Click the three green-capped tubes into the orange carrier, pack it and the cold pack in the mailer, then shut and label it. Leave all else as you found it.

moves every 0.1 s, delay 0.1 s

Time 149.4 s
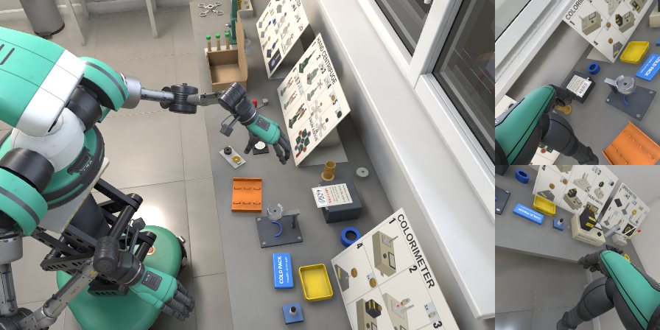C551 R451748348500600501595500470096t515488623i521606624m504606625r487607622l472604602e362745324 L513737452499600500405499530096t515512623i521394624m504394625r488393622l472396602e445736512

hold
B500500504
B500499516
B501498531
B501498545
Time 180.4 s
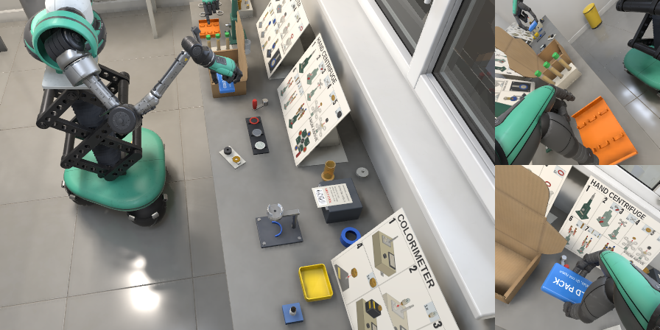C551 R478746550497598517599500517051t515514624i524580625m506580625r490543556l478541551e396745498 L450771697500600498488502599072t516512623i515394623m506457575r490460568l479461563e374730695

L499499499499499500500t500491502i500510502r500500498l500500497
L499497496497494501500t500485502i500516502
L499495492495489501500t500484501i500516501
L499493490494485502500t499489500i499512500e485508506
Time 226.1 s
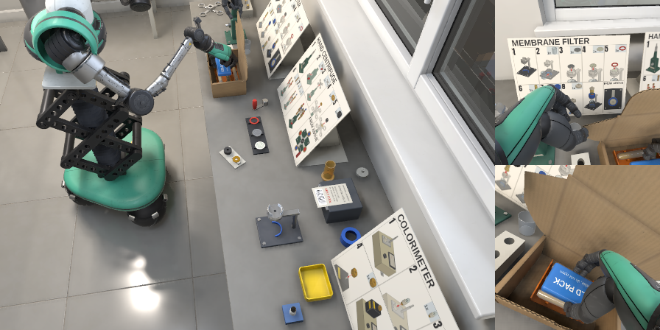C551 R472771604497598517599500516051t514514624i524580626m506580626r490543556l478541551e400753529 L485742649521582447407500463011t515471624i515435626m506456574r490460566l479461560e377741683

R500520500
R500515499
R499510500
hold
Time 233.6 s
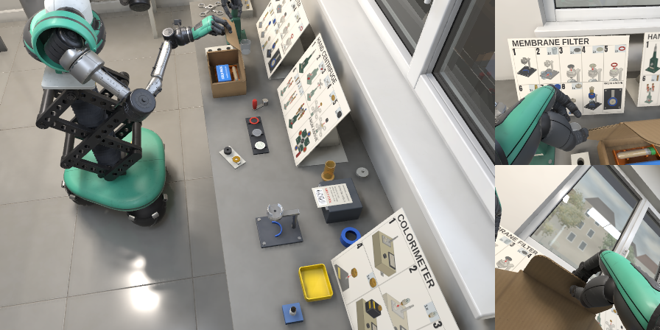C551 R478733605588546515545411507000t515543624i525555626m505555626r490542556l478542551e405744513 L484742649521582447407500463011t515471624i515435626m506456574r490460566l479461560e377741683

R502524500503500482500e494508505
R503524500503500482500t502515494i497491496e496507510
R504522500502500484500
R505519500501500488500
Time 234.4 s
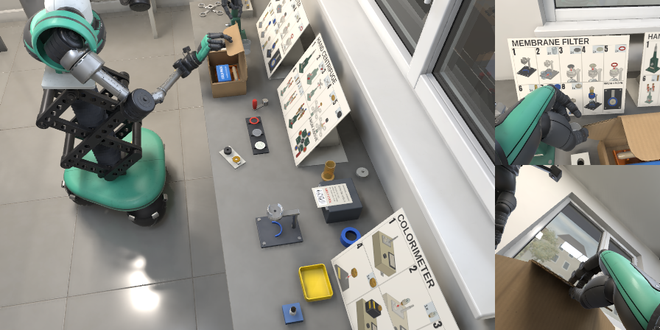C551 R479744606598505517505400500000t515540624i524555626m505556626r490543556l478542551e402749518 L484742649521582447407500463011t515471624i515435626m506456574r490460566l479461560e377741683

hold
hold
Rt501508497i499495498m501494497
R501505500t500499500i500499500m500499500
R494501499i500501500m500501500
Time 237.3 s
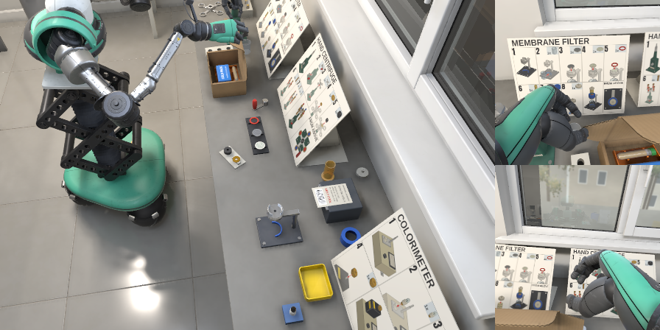C551 R490715573536573559593465488026t515526624i524567625m506567625r490541566l479539560e402721484 L485742649521582447407500463011t515471624i515435626m506456574r490460566l479461560e377741683

R514536483506495517500
R514544484506495516500
R513546485506496514500
R510539488505497512500
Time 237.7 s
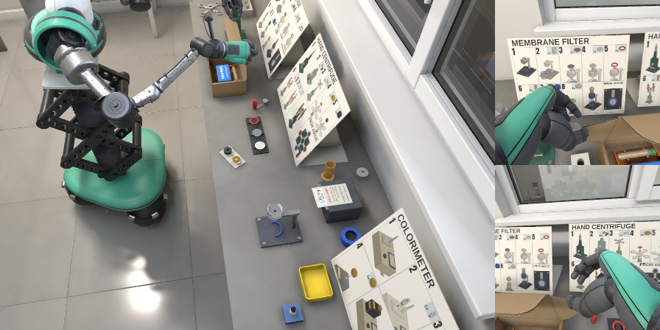C551 R496731566513573568599489493026t515526624i524567625m506567625r490541566l479539560e400721484 L485742649521582447407500463011t515471624i515435626m506456574r490460566l479461560e377741683

R507528492503498508500e502503504
R504515496501499504500
hold
hold
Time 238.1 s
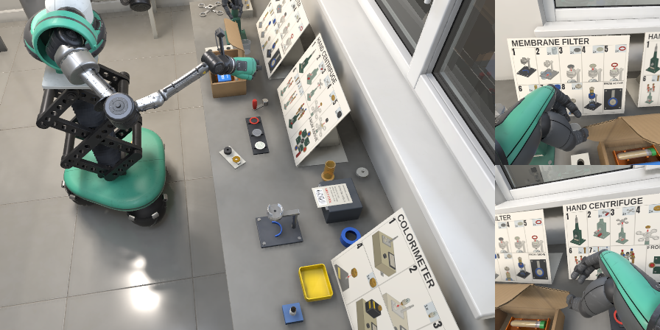C551 R499742563503571571600500495026t515526624i524567625m506567625r490541566l479539560e401723485 L485742649521582447407500463011t515471624i515435626m506456574r490460566l479461560e377741683

R499499500500500500500
hold
R500500500
R500501501t500503500i500499500m500497500 L500500499t500497500i500503500
R499507508t500505500i500496500m500495500 L500506495t500494498i501507498m500500499l500500499
R498514514 L500513490t500498500i500502500m500500501l501500500
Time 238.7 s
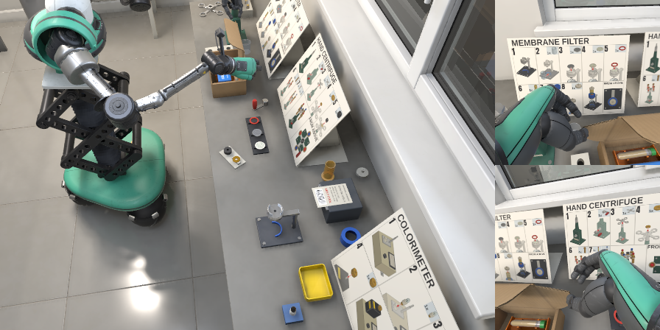C551 R498742564503571571600500495025t515527624i524567625m506567625r490541566l479539560e401723485 L485742649521582447407500463010t515471624i515435626m506456574r490460566l479461560e377741683

R497516517500501500500i500496500 L500516489m500500501
R497514515t500503499i499500500m500498499r500500499 L500514490m500500501
R498508509t501508498i499498499m500496498r500500498l500500498 L500508494
R499502503t500501500i500501500m500499500r500499500l500499500
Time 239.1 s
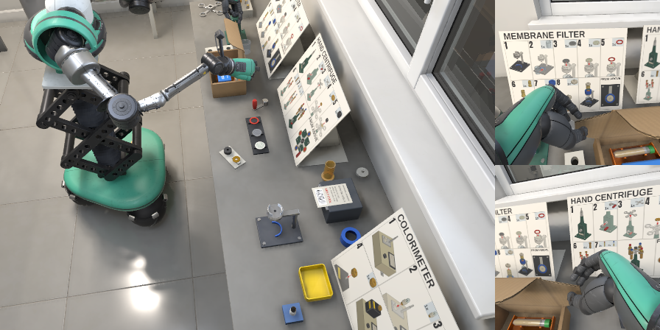C551 R497748570504571571600500495016t515531624i524563625m506562625r490541566l479539560e402726488 L485748645521582447407500463007t515469624i515438626m506456575r490460566l479461559e376744681

Rt501504499i500497500m500498500r500500499l500500499
Rt501508497i500495499m500496498r500500497l500500498
Rt500499501i500500501m500499501r500500501l500500501 Lt500497500i500504500
Rt499499502i500498501m500497501 L500500500t500494500i501506500
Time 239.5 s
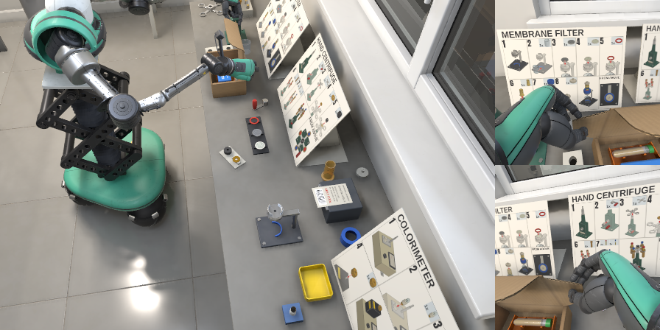C551 R497749571504571571600500495007t516537623i523561625m506559624r490540565l479539558e402727488 L485749644521582447407500463007t515469624i515437626m506456575r490460566l479461559e376744680

Rt499493502m500503501r500500502 Li501506500
Ri500495500m500503500 Lt500495500i501507500
Ri500494500 Lt500495500i501506500
Ri500494500 Lt500495500i501506499
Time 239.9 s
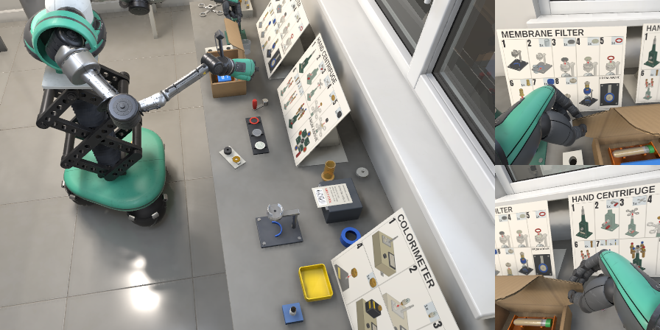C551 R497749571504571571600500495011t515533624i523559626m506560625r490540566l479539560e402727488 L485749644521582447407500463000t515463625i516444626m506456575r490460566l479461559e376744680

Ri500494500 Lt500495500i500503499
Rt501504499i500498499m500498499 Lt500494498i501508497m500500499
Rt501511497i499496497m500495498r500500498l500500498 Lt501488495i502514495m500500497r500500497l500500498
Rt502517495i498494496m500492497r500500497l501500497 Lt502483492i504520492
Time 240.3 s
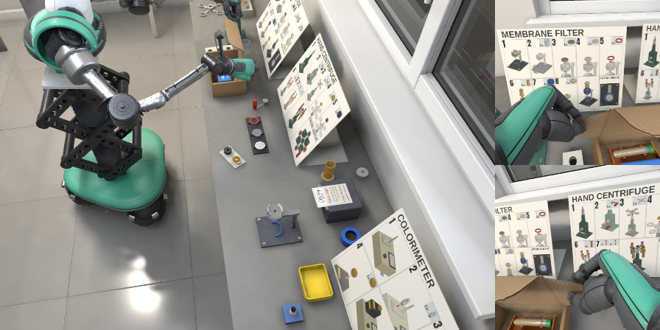C551 R497749571504571571600500495009t515533624i524552626m506561625r490540566l479539560e402727488 L485749644521582447407500463000t515461625i516446626m506456575r490460566l479461559e376744680

Rt501515495 Lm500500497r500500497l500500497
Rt501511496i499493497r500500497l501501497 Lm500500497r500500497l501500497
R499499500500501500500r500500497 L499499500499499500500t502482493m500500497
R496499499502504500500m499496498l500500498 L495499500497496499500m500500497r500500497l500499498
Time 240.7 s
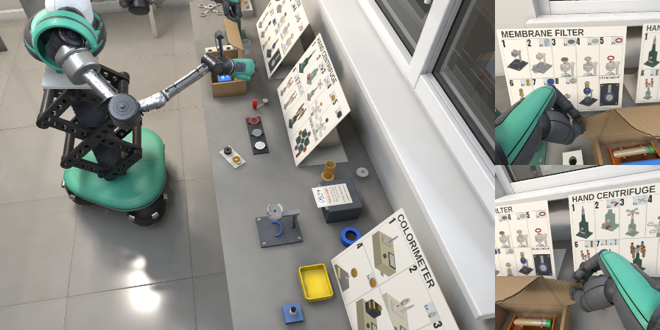C551 R497749571504571571600500495000t515540622i523552624m506556623r490540563l479539557e402727488 L485749644521582447407500463000t515461624i517449626m506456571r490460562l479461556e376744680

R492500499504508500500i498492497r500500497l500500498 L491500499494492497500m500500497r500500497l500500498
R488500499505511499500l500500498 L489500498492489496500
R486501501506512499500 L487500497491488495500m500500497r500499497l500499498
R487501502506513499500t502511496r500501498l500501498 L488501495492487495500
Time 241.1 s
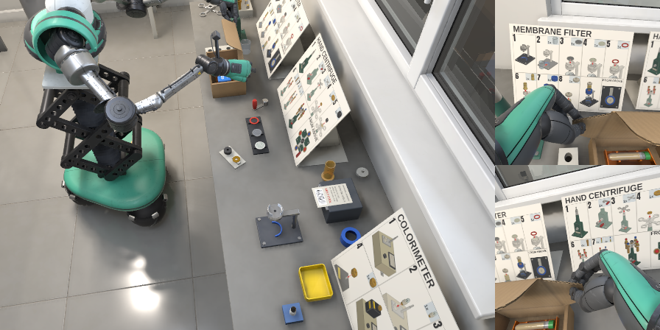C551 R495749570512567573599500484000t515540622i524551624m506556623r491540559l479540554e398728485 L482749644530577443412500453000t514461624i516448626m506456567r490460559l479460554e371748680

R488501504505513498500 L489501493492487496500t504483494m500500497l500499498
R488501506505512498500 L491501492492488495500
R488501508505512498500m500494498r499501498l500501499 L491501491493488494500t506484494m500499498r499499499l500499499
R488501510505513498500e494517508 L491501488493487494500
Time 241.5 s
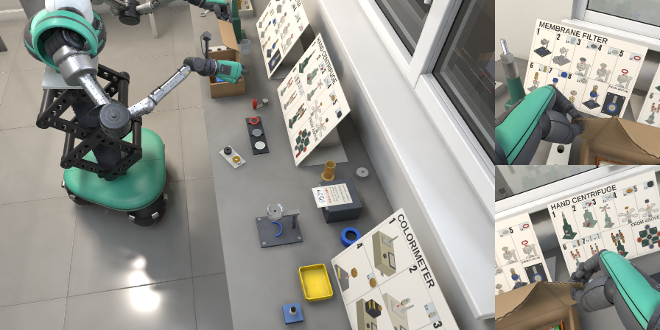C551 R490749571528561574594500465000t514540622i524551624m506557623r491541558l479541552e393733484 L478749642546567443422500437000t512459624i516448626m506456564r490459557l479459551e363755676

R488501512506513498500t504509497r499501499l500501499e495519511 L491501487493486494500
R488501513506513497500e496521515 L492502485493487493500
R488502513505513497500i497489496m500497499r500502499 L492502485494487493500
R487503513503513497500 L492503485495487494500e489512475
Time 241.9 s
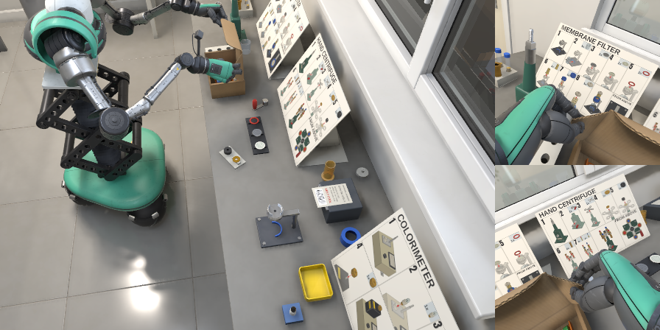C551 R486749573545555571585500447000t515540622i524554625m506554623r490542556l478542551e390740488 L475749639564557448437500423000t514459623i516446626m506455563r490458556l478458551e357763668

R486504513502513498500 L490504484496487496500e492508481
R484507514502514499500 L488506482498486498500e496505484
R482510516501514500500i497489495m500500501 L488508480500485499500e500503485
R485509516500513500500 L491508480500487500500e506501488
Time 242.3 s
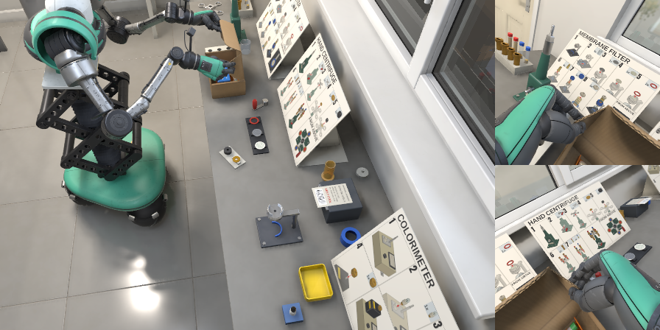C551 R481750577561550562572500430000t516539623i524555626m506553622r490543556l478542551e388749496 L471751633577550460454500411000t515460624i516447626m506455563r490458556l478458551e353766659

R488509515499510500500m500499499 L495507482500490500500e509499494
R488514512499505501500 L493511486500494500500e504498503
R485519509 L490517489e494500506
R485523505t499511496 L488522492e487503504
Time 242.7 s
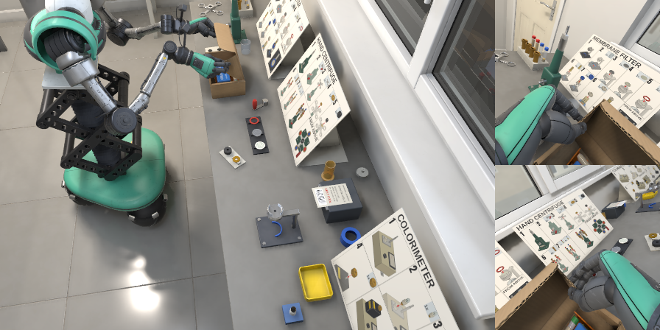C551 R476753581571549551559499419002t518538623i524558626m506553623r490543556l478542551e388755505 L467754628583549474470501405000t516461624i516447626m506455563r490458556l478458551e355766657

R487525503 L489524495e481506499
R491525500 L492524500e481505500
R494523497t498511496m500500501 L494522503
R497515498 L497514502
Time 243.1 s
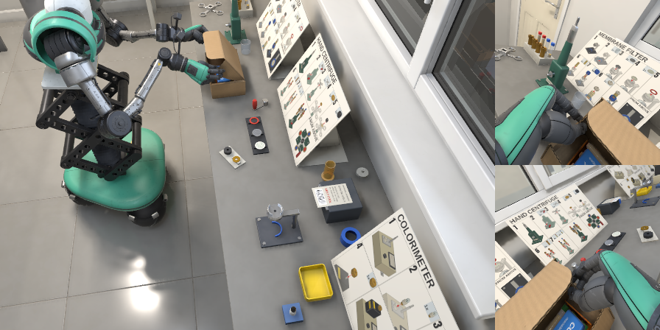C551 R470761580571549551559500419002t518538623i524558626m506553622r490543556l478542551e383757503 L462762627583549474470501405000t516462625i516447626m506455563r490458556l478458551e347768657

Ri497485494 L500506500
R500504502 L501503500
hold
Rt500510496i497487495m500499499
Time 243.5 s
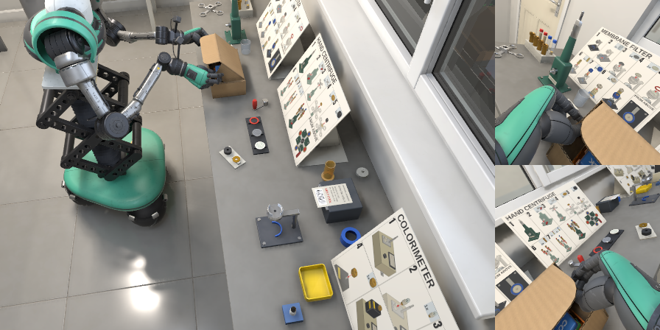C551 R469764579570549552559500419001t516538623i524556626m506553623r490543556l478542551e381757501 L461765627583549474470501405000t516462625i516447626m506455563r490458556l478458551e345768658

Rt500508497i498490496 Lt501483494i503517493r500499500
Rt500503499i499497499 Lt501485495i503515495
R499503503t500499500i500501500m500501501 Lt501487495i502513495
Ri500501500m500502501 Lt500488496i500513495
R497503502t500498500i500502500m500503501 Lt499489496i500511496
R488502500t500498500i500502500m500503500 Lt500489497
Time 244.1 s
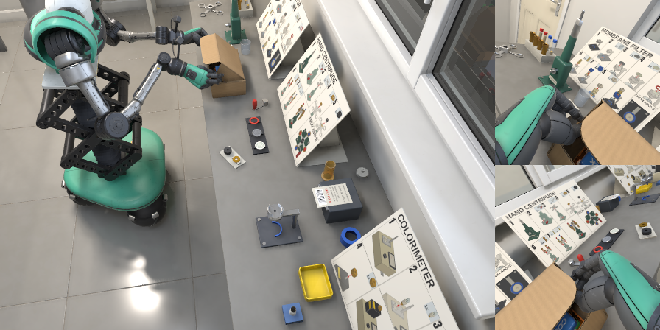C551 R469765579570550552560500420004t517537623i524558626m506553623r490543556l478542551e381757501 L461765628583549474469500405000t516463625i517447626m506455563r490457556l478458551e345768658

R479501497t500494500i500506499m500507500r500499501l500499501 Li501510497
R480499491499499501500t499488500i500511498m500513501r500499502 Lt500490497
R486498485497497502500t499483501i499517498m500517502r500498506l501498505 Li501509497
R493496473495495503500t499488501i499512500m500514502r500499504l501499504e496478468
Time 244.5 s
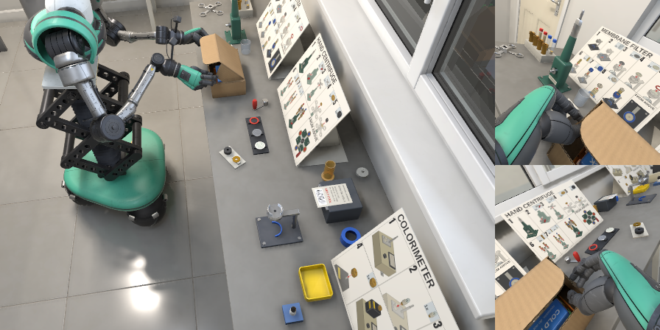C551 R463765578569550552560500420013t516533623i525564626m506559623r490543556l478541551e377757498 L461765628583549473469500405000t516463625i517447626m506455563r490457556l478458551e345768658

R498493465493493504500i499505501r500498507l501499506e497468459 Lm500500501
R501489470492492506500t500498500i500499501m500503500r500499505e500468465 Ll500500501
R503483482492492506500t500499500r500499504l500499504e506472476 Lr500500501
R505475493491491506500r500500502
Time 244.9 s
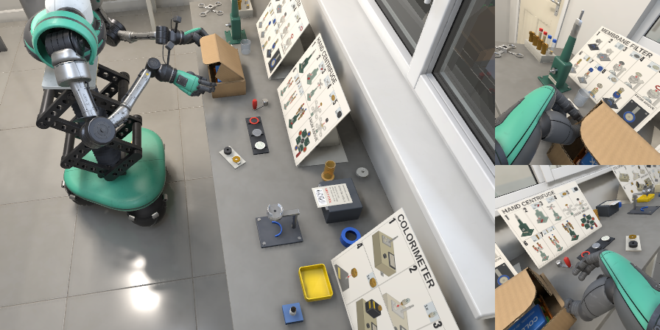C551 R460763566562558553567497426041t515519624i524577625m506575625r490540563l479540557e375745483 L461765628583549473469500405000t516463625i517447626m506455563r490457556l478458551e345768658

R507469499490490507500
R508465501489489508500
R508464502489488508500
R507465504489488508500
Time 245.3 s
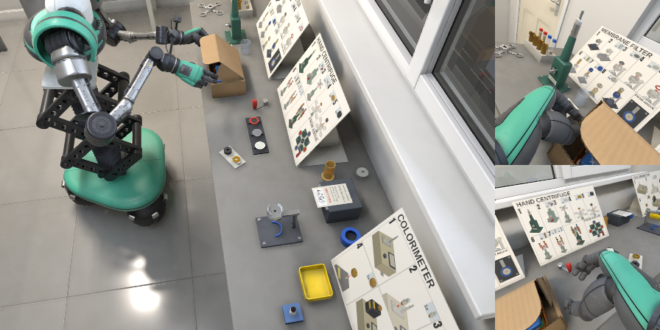C551 R462752563548571552577494436042t515518624i524576626m506575625r490540566l478539560e383737479 L461765628583549473469500405000t516463625i517447626m506455564r490458557l478458552e345768658

R507469506489488508500
R508478514489488509500e531491518
R509487522489488508500
R509496530488488508500
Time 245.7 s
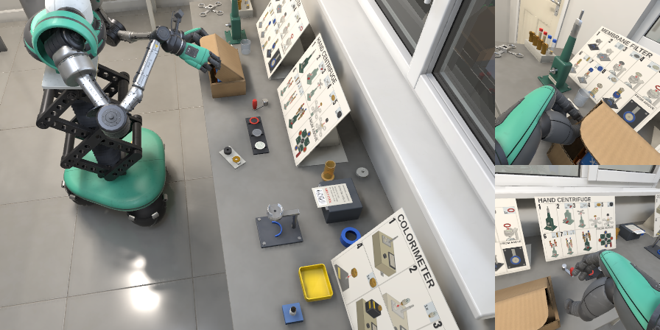C551 R464738566528585544589495455042t515518624i524576626m506575625r490540566l478539560e395732485 L461765628583549473469500405000t516463625i517447626m506455564r490457557l478458552e345768658

R508503535488488508500
R509505537489488508500
R509506537489488508500
R508506537489488507500
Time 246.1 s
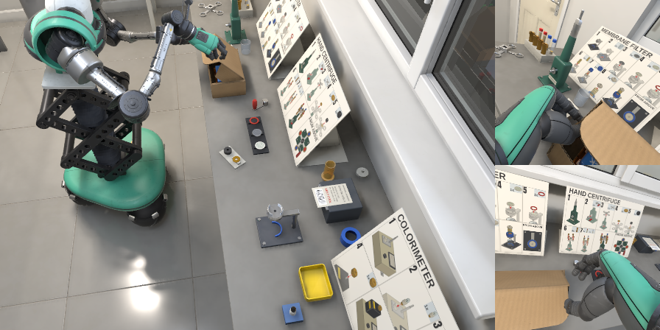C551 R467738580510594532596499473042t515518624i524576626m506575625r490540566l478539560e408731500 L461765628583549473469500405000t516463625i517447626m506455564r490457557l478458552e345768658

R508506537489489507500
R508505534490490507500
R506505529491491506500
R499509520494493504500e507493518
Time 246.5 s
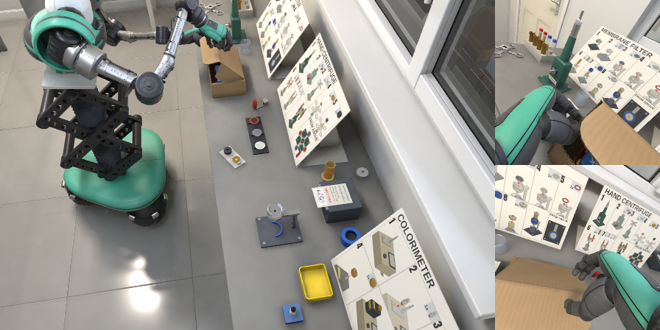C551 R470741594496598518599506487042t515518624i524576626m506575625r490540566l478539560e418727518 L461765628583549473469500405000t516463625i517447626m506455564r490457557l478458552e345768658

R492513510497496502500
R488515502
R487515499
R492509499
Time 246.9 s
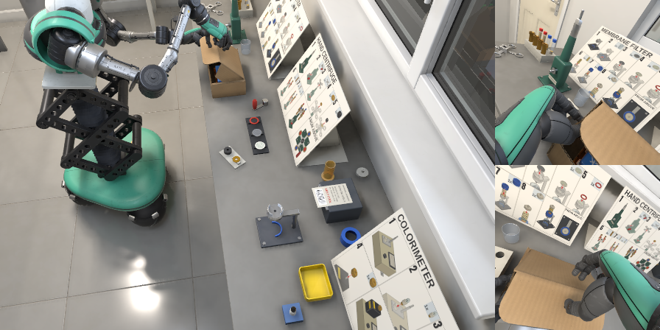C551 R467746601490599509599510495042t515518624i524576626m506575625r490540566l478539560e419726523 L461765628583549473469500405000t516463625i517447626m506455564r490457557l478458552e345768658

R497504499
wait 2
Rm500499501 L500499499t500493498i501507498
Lt500498499i500502499
L499499499t500501500i500499500
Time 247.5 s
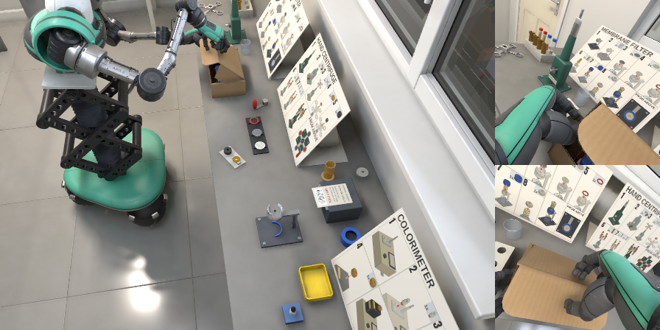C551 R465748601491599509599510495042t515518624i524576626m506576625r490540566l478539560e418728521 L461766628583550473469500405000t515463625i517447626m506455564r490458557l478458552e345768658

L497499499t500501500
L487500498t500501500i500497500
L478500497t500502500i499496500
L479500500500503501500t500505499i499490500m500500502r500501501l500501501
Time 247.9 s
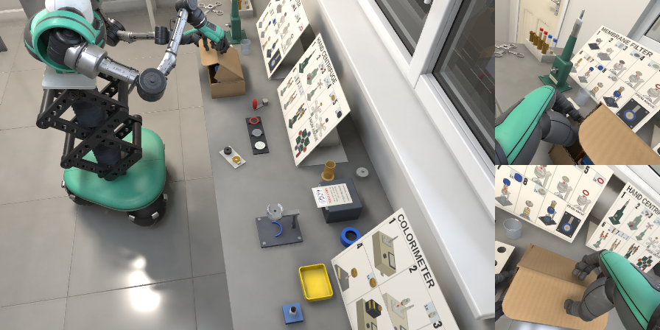C551 R465749601490599509599510495042t515518624i524576626m506575626r490540566l478539560e418728521 L459766627582550473469500405000t515466625i517447626m506455564r490457557l478458552e343769659

L485500504501507501500t500508499i498485498m500501505r500502503l500500503
L492500510502511501500t500505500i499488498m500500506r500503504l501502505e489492530
Rm500499499 L496500514503514502500t500501500i499495499m500500503r500501506l500501503e492487539
L497500516503516503500i500500501m500500502r500500505l501502504
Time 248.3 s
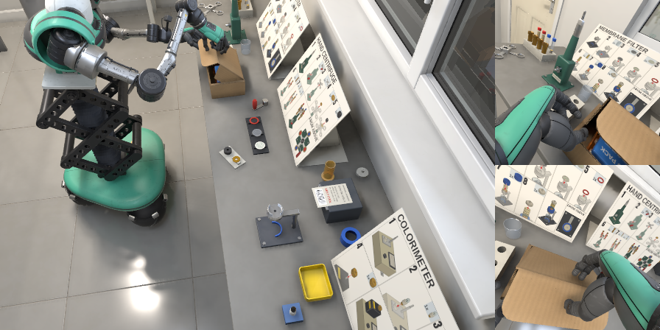C551 R465749600490599509599510495042t515518624i524576626m506576626r490540566l478539560e418728521 L452766627580551468462501408010t515471624i515437625m506456567r490459559l478459554e336767666

L497500515504518502500i500502501m500500502
L499499513504518502500r500500502l501501503
L502499511503518503500m500500502
L507499506503518503500m500500502r500500501
